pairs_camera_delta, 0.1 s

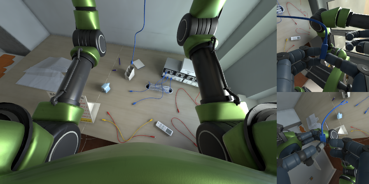R 34 -363 169, -59 13 80, 60 73 33, 25, tips 0 -21 130, 12 20 131, -12 20 131. L -1 -341 206, 69 61 38, 47 1 -88, 5, tips 0 11 129, 12 -11 130, -12 -10 130. Base. Head 0 62. Camera 1620, 0 -47 -89

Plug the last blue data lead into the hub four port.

R: position x=+1 y=+1 z=-2 rotation rx=+0.1 ry=-0.1 rz=+0.1 thumb thumb_x=+0 thumb_y=+0 thumb_z=+0 index index_x=+0 index_y=+0 index_z=+0 middle middle_x=+0 middle_y=+0 middle_z=+0 | L: position x=+1 y=+1 z=-1 rotation rx=+0.1 ry=-0.1 rz=+0.1 grip=-5 thumb thumb_x=+0 thumb_y=-4 thumb_z=-2 index index_x=+0 index_y=+6 index_z=-3 middle middle_x=+0 middle_y=+4 middle_z=-2 | base forward=+2 left=+0 turn_left=+0.4 | head pan=-0.1 tilt=+0.0
